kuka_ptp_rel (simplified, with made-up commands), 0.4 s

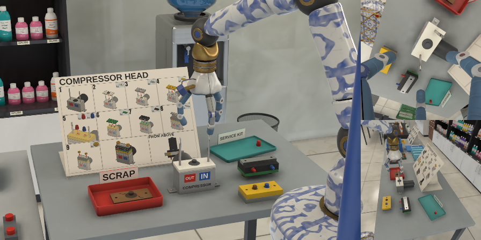R joints -8 21 11 99 -5 60 35, 498 125 203, 1 -1 -100, 96 -26 1, 91, tips 0 -53 147, 46 27 147, -46 27 147. Torso joints 540. Base. Camera -753 1001 797, 79 -50 -36, -54 -84 1

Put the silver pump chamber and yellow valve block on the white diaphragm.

PTP_REL {A1 6.66, A2 -10.99, A3 -2.04, A4 17.66, A5 2.50, A6 -7.01, A7 -9.17}
GRIP(97.9)
SET_thumb({thumb_x 0.0, thumb_y -1.4, thumb_z 0.5})
SET_index({index_x 1.1, index_y 0.4, index_z 0.0})
SET_middle({middle_x -0.9, middle_y 0.4, middle_z 0.0})
